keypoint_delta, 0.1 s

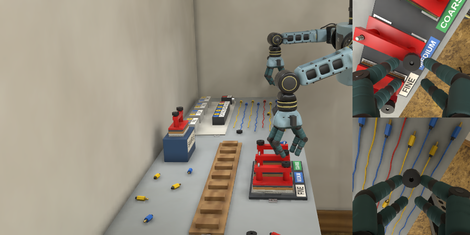R 482 463 2511, 0 100 0, 98 0 21, 22, tips 19 -19 131, 19 20 131, -19 13 129, -19 -13 130. L 318 493 1480, 0 100 0, 97 0 25, 34, tips 19 25 131, 19 -25 131, -19 -23 131, -19 23 131. Base. Camera 596, -2 24 97, 100 6 0

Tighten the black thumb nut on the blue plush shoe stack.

R500500500515500503485500497t500504499i500493498 L502500501494499505507499496t500500500i500500500m500500500r500501500 B500500500
